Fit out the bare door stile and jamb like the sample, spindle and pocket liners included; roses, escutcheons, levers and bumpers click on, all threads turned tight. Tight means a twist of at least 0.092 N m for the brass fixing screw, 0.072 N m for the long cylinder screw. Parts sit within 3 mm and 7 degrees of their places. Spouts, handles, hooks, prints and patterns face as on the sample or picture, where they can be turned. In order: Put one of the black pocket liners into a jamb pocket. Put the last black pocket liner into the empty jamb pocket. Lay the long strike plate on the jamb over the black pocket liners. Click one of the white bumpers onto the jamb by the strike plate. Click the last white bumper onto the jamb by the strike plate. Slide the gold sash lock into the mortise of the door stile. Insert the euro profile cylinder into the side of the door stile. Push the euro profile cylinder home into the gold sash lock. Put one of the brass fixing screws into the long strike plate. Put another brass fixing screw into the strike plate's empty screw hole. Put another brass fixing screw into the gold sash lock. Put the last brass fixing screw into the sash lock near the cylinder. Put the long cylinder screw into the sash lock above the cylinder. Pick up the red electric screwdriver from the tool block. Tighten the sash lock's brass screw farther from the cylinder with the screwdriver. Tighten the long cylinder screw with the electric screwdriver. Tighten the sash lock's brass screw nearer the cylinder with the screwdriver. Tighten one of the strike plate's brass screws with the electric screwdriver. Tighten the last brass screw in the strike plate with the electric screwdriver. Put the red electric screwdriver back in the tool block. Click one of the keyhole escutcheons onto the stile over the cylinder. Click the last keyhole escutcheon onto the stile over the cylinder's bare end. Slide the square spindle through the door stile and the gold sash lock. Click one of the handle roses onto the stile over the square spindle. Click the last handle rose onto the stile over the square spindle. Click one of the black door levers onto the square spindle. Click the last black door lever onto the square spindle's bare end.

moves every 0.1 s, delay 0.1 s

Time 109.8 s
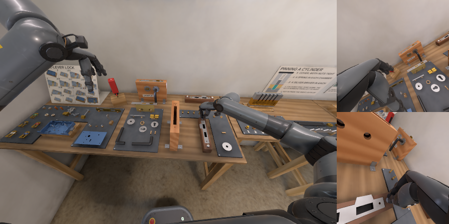C545 R561638379501600500434500575000t515541624i524548624m506551625r487540562e615574283 L431556353500600499507499400096t517513622i529394623m506393625r482393621e382555270

R500491500t502492500i501508500m500510501
R500485500i501507499
R500482499i501506499
R499484500
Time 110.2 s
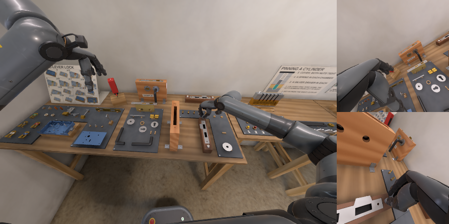C545 R561635378500600500434501575007t517534624i524557624m506560624r487540566e615572282 L431556352500600499507499400096t517513622i529394623m506393625r482393621e382555269

R499489500i500503500
R500494501
hold
R500499500
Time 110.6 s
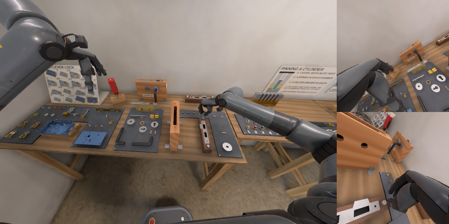C545 R561630378500600500434500575011t517533624i525561624m506561625r487540567e616570282 L431556352500600499507499400096t517513622i529394623m506393625r482393621e382555269

hold
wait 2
R501500500
Lr501507501
Lr503532498
